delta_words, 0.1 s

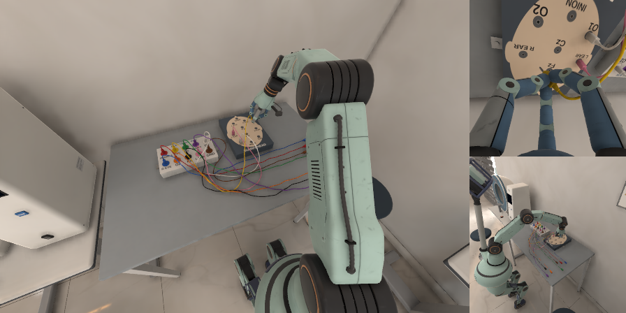R 94 509 630, -34 94 4, -93 -33 -14, 3, tips 0 -5 144, 11 4 146, -11 3 146. Base. Head -22 52. Camera 629, 0 79 61, 100 0 0

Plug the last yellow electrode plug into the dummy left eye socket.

R left 35 down 5 away 24 tipnear 2 cw 3 tipleft 9 close 2t500510494i480491488m520491487 B500500500
